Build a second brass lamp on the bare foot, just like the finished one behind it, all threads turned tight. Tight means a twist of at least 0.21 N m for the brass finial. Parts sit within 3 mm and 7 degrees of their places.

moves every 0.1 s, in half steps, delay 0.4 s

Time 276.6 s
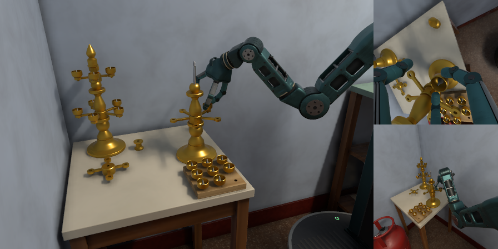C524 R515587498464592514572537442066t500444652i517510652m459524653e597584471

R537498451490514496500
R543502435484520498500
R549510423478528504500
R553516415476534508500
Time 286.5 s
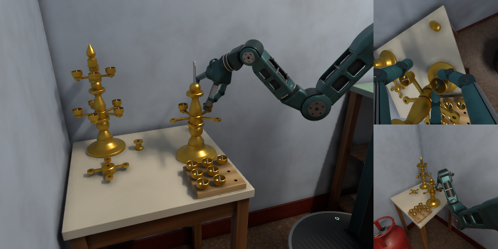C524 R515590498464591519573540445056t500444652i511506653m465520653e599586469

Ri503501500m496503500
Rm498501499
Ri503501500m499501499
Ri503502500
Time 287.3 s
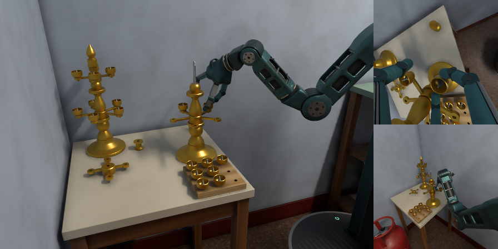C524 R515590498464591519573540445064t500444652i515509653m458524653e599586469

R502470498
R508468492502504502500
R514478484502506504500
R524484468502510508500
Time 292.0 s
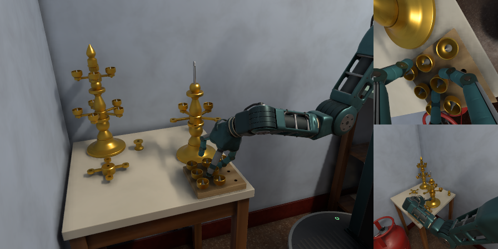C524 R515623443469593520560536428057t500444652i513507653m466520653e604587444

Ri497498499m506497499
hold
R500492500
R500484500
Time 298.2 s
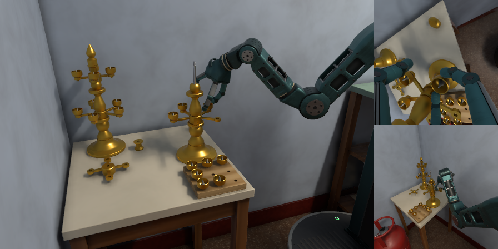C524 R514590498464592514573537442066t500444652i517510652m458524653e598585470

R500484500
R502470500502500498500
R506468496502502496500
R510480488502504494500
R518488476502510490500
R529490464500514484500
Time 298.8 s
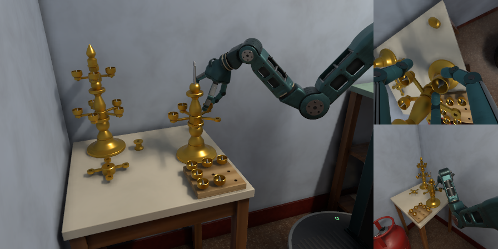C524 R514588498464592514573537442066t500444652i517510652m458524653e596584471

R535492449498518482500
R537496437496520482500
R535502429494522484500
R533506426492520486500
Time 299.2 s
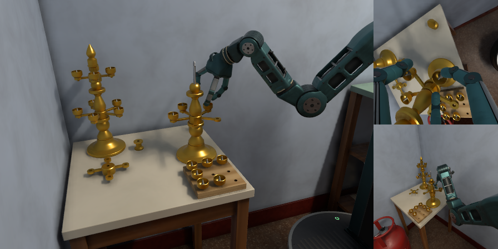C524 R517584495470594517572534439066t500444652i517510652m458524653e593582467

R527510426494516488500
R519512428496514488500
R509516428498510490500
R503518428
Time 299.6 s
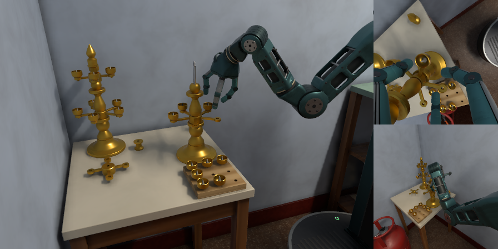C524 R526584479485597517565523427066t500444652i517510652m458524653e591580459

R495520424502500496500
R489524422504496498500
R481528422508492500500
R477530426508490502500
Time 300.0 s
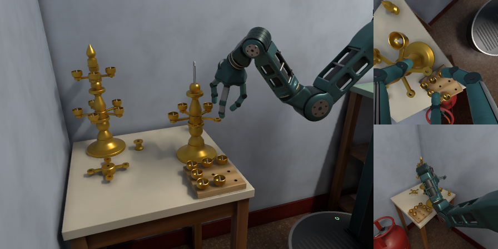C524 R528587464492598516560518422066t500444652i517510652m458524653e591579451

R473530434508488506500
R471530444508488508500
R471530454506490510500
R469530464504492510500
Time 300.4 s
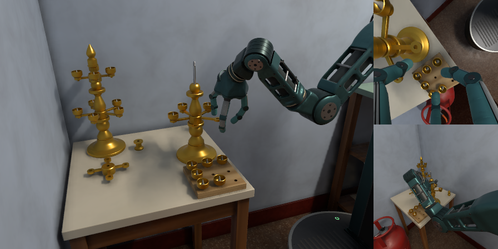C524 R526592450492598520563520425066t500444652i517510652m458524653e592578442

R468530476502494510500
R466532484502496510500
R464536489500498512500
R462540495498500514500
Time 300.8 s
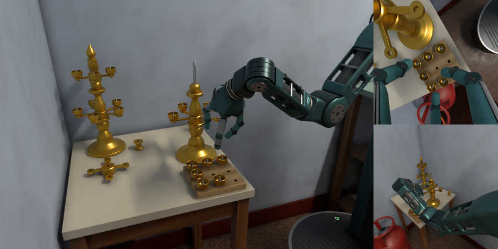C524 R520598439486596525567528431066t500444652i517510652m458524653e593578437

R460546505494502516500
R458550513492506516500
R466546515492506514500
R474534512492506510500
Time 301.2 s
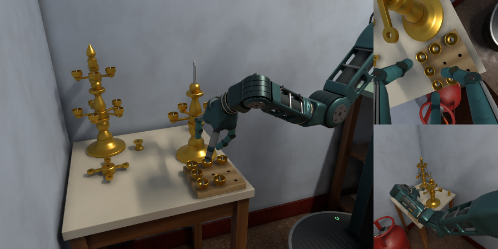C524 R512605436478594525567533433066t500444652i517510652m458524653e593577437

R488520506
hold
R500500500500500502500
hold
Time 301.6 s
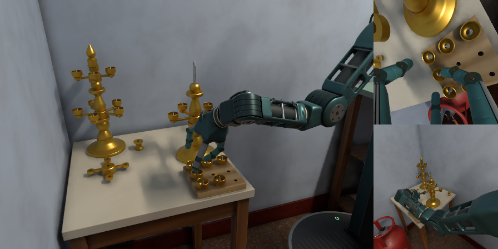C524 R504615438470593522561536429066t500444652i517510652m458524653e592577439

hold
R502518502
R502534502500500498500
R502536502
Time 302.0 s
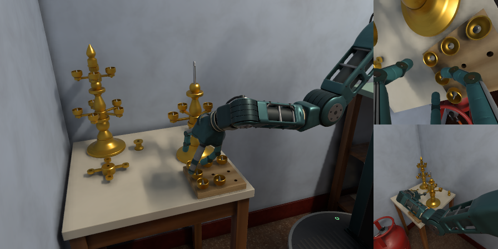C524 R503617439468593520559536428066t500444652i517510652m458524653e592578439

R500524502
R500514502
hold
hold
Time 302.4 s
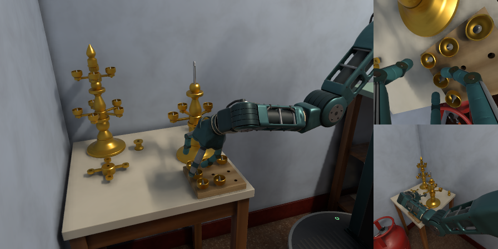C524 R503621439469593520560536428066t500444652i517510652m458524653e593578440

hold
Ri497499500m505497500
hold
Rm505497500
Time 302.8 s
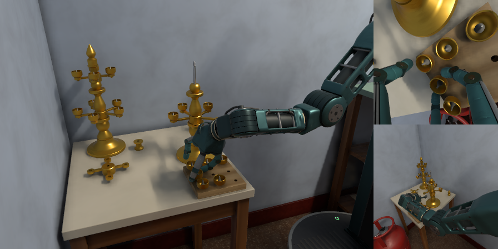C524 R503623439469593520560536428066t500444652i517510652m458524653e593578440

Ri497499500m505497500
Rm505497500
Ri497499500m505497500
Ri497498500m505497499
Rm506497499
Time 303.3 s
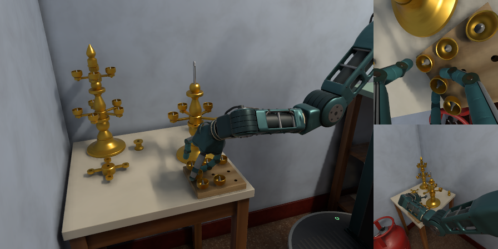C524 R503623439469593520560536428060t500444652i514508652m464521653e593578440

hold
Ri497498500m506497499
hold
hold
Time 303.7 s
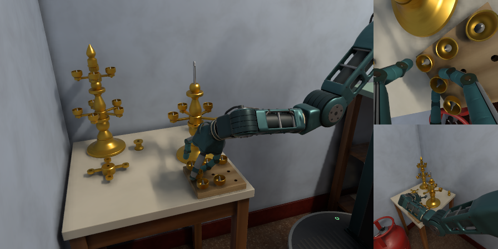C524 R503623439469593520560536428057t500444652i513507653m466520653e593578440

hold
hold
R500502500
hold
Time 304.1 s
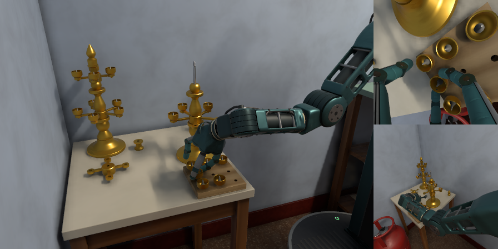C524 R503623439469593520560536428056t500444652i513507654m467519653e593578440

hold
R500482500
R498460500
R496432496500498500500
R496412494502498500500
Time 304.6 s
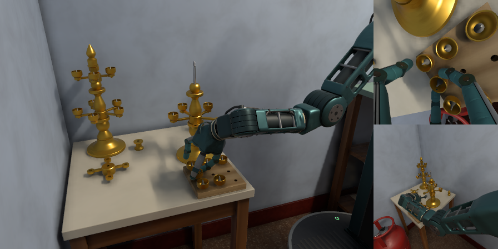C524 R503623439469593520560536428056t500444652i513507654m467519653e593578440

R504396496502502500500
R514392504504508500500
R534404520504520500500
R553424541504530498500
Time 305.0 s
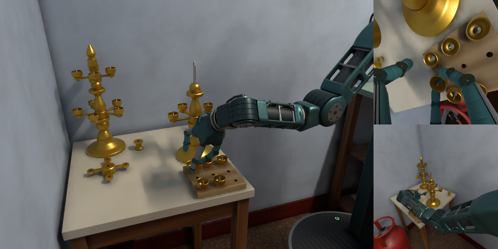C524 R503611439469593521560536429056t500444652i513508654m467519653e591576439

R567444567502540498500
R569458585504546498500
R549472593504540498500
R525482590504530498500
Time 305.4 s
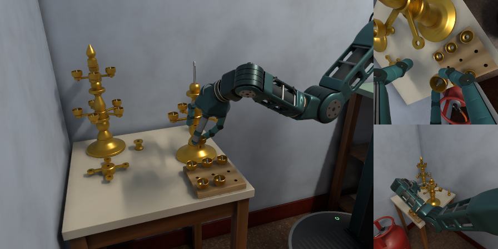C524 R509592443471592526551538423056t500444652i513508654m467519653e589574437

R507492574502516498500
R497496550502506498500
R496498524
R498500508
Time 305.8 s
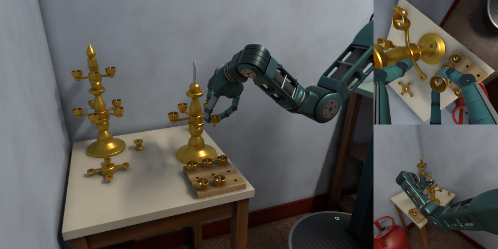C524 R520585460480592534529539413056t500444652i513508654m467519653e588575443

hold
hold
R506500512500502498500
R514502526500502496500
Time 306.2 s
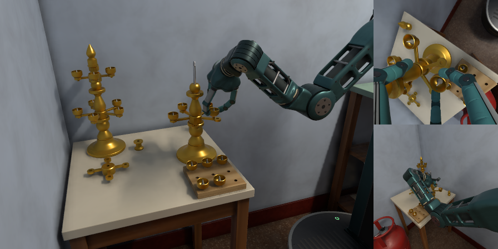C524 R519584467482592536527539412056t500444652i513508654m467519653e587575446

R517504534502502494500
R518506532502500494500
R512508520
R504512508500500498500
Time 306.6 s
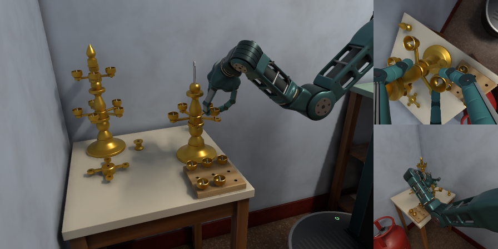C524 R521585471484592536527539412056t500444652i513508654m467519653e588576447

R500512500
R500510500
R500508500
hold
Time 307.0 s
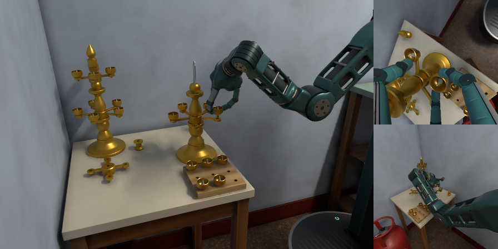C524 R523586474486592537528539412056t500444652i513508654m467519653e589578449

hold
hold
hold
R500498500
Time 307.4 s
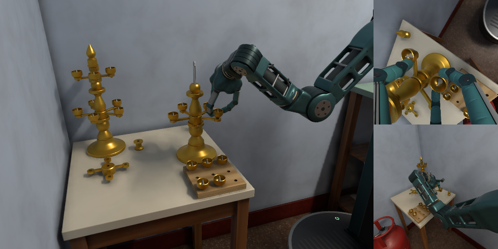C524 R523588474486592537528539412056t500444652i513508654m467519653e590578449

hold
R500496498
R500498498
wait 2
R502508500
R502514502
R502514508500494500500
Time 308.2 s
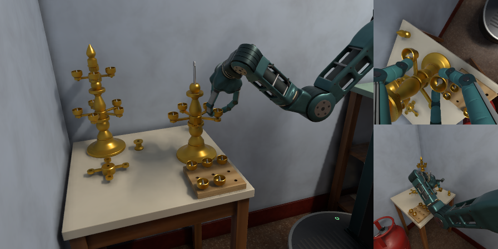C524 R523588474486592537528539412056t500444652i513508654m467519653e590578449

R504508518500488500500
R506502530500480500500
R503500540500474500500
R499500546500470500500
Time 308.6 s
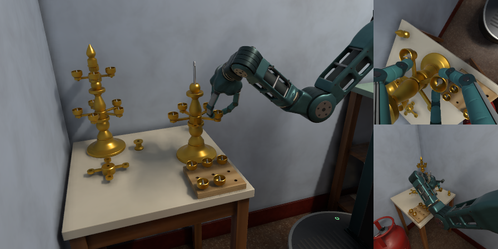C524 R523590475485592536530539413056t500444652i513508654m467519653e591579450

R495500548500468500500
R489500548500468500500
R483500546500468500500
R477500542500468502500
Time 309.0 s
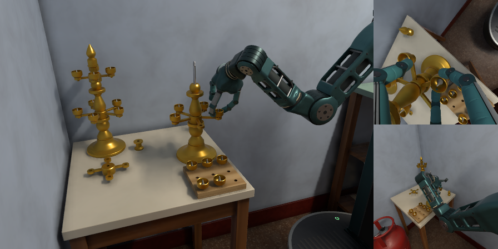C524 R524590482480592533544539419056t500444652i513507654m467519653e595583455

R475500540500468502500
R474502534500472502500
R474500526500476500500
R480500518500482500500
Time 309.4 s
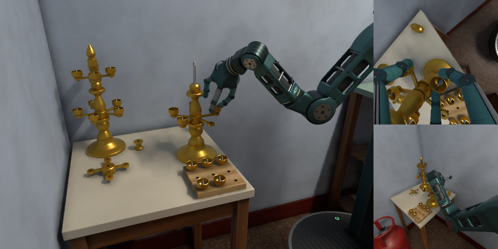C524 R520590492472592527563539433056t500444652i513507654m467519653e598586462

R486500512500488500500
R492502506500494502500
hold
hold
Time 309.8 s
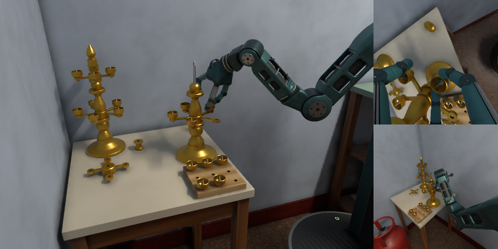C524 R515590497468592522573539443056t500444652i513507654m467519653e597585468

hold
Rt500507500i503502500m494503501
hold
Rm494504501
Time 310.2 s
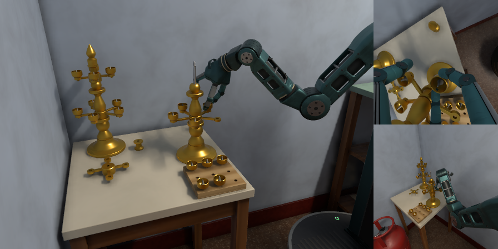C524 R514590497467592521574539445056t500444652i513507654m467519653e597585468

Rt500502500m494504501
Ri502501499m494504500
Rm494504500
Rm494504500
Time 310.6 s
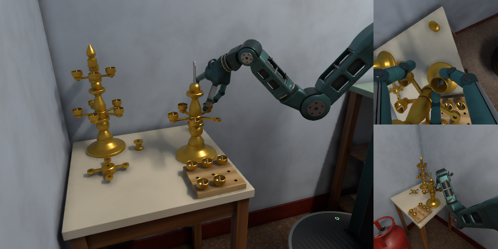C524 R514590497467592521574539445057t500451652i515509654m462522654e598585468

Ri501500499m494504500
Rm494503500
Rm495503499
Rm495503499
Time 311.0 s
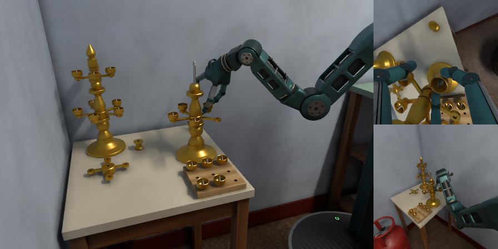C524 R514590497467592521574539445064t500451652i517510653m454527654e598585468

Rm496503499
R500496500m495503499
R500484500
R500470498
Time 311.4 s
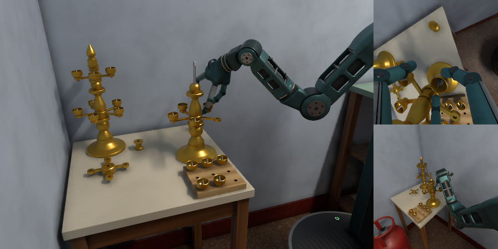C524 R514590497467592521574539445069t500451652i517510653m448530654e598585468

R506470494500502498500
R512478488500508498500
R518486478498514496500
R522488468494520498500
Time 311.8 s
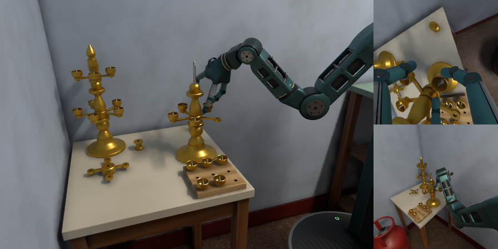C524 R514586497467592521573539445072t500451652i517510653m444532653e596584469

R523490456490524498500
R523494448486528500500
R519498440482532502500
R517502432480536506500
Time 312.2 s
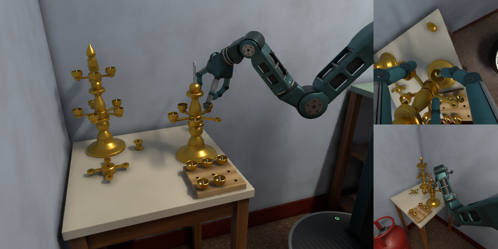C524 R518583492471593522567536436073t500451652i517510653m444533653e594583466

R511504428480536508500
R505508426480536510500
R499512428482536510500
R495516430484534512500
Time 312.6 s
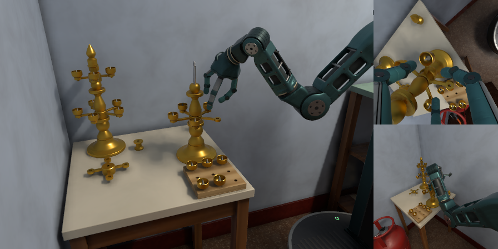C524 R522583479472595517549529418073t500451652i517510653m444533653e592581459

R491520432486530514500
R487522436486528514500
R485528438488526514500
R483532444488524514500
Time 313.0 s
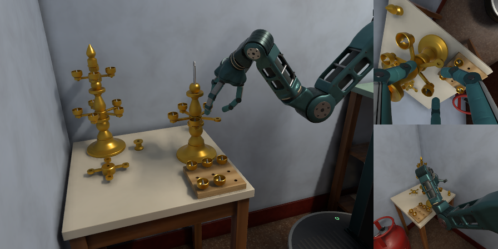C524 R522586464468594512525521405073t500451652i517510653m444533653e592580451

R483538452490522514500
R481538460490520514500
R478542468490518512500
R476544474488518512500
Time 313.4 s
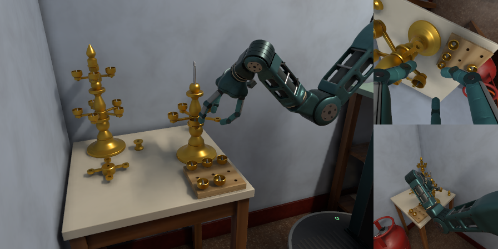C524 R519591453462592511507515401073t500451652i517510653m444533653e593580445

R474546480488518512500
R470548484488518512500
R464550489486516510500
R460548493484514510500
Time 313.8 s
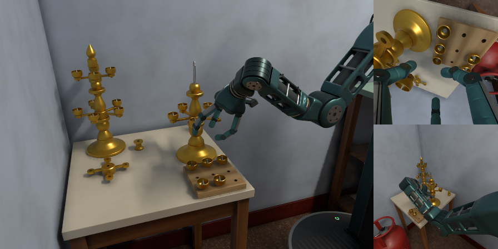C524 R513601445454588510490506401073t500451652i517510653m444533653e594580442

R456544497486512510500
R454538497486508508500
R458526499488506506500
R466518501490504504500
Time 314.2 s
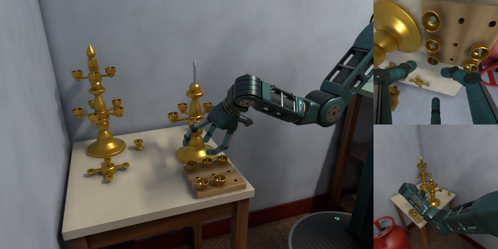C524 R507610443449586508480497402073t500451652i517510653m444533653e592578443

R480508502
hold
hold
hold
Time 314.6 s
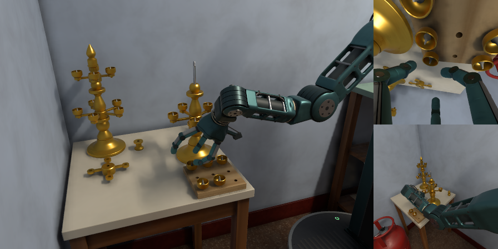C524 R498616443446584503476488404073t500451652i517510653m444533653e587574443

hold
hold
hold
hold
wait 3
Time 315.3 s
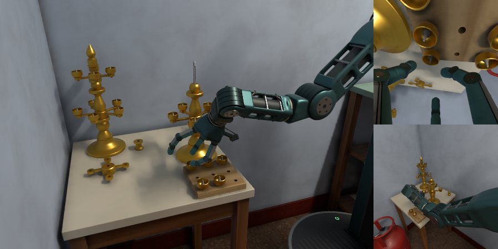C524 R497616443446584503476487404073t500451652i517510653m444533653e587574444

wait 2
R500516500
R500532502500498500500
R500538502
R500528502
R500514500
hold
R500500500
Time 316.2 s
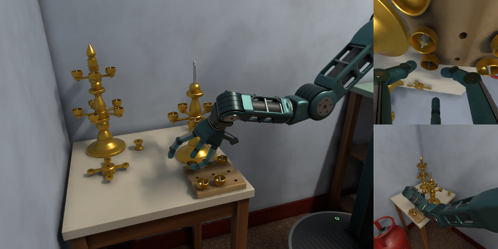C524 R497622443446584502477487404073t500451652i517510653m444533653e587575444

hold
Rt500510500i494497501
hold
Ri494496500
Ri495497499
Rt500503500
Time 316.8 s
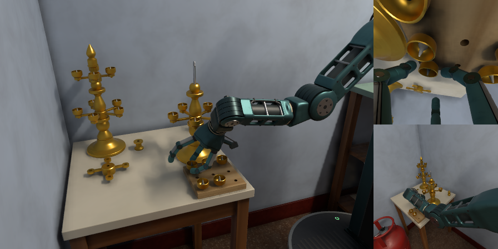C524 R497623443446584502477487404070t500454652i516509653m444533653e588575444

Rt500504500i495497498
Rt500505500i493496497
Rt500505499i492495496
Rt500506498i492495495
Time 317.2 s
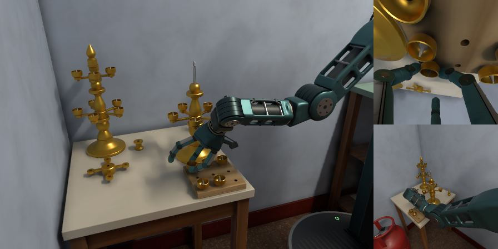C524 R497623443446584502477487404062t500460653i511506653m444533653e588575444

Rt500507498i492495495
Rt500508497
hold
hold
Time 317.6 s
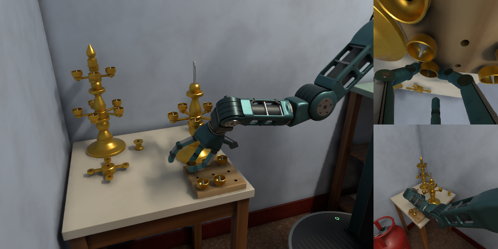C524 R497623443446584502476487404060t500460653i509505653m444533653e588575444

R500490500
R500482500
R500478500
R500478498
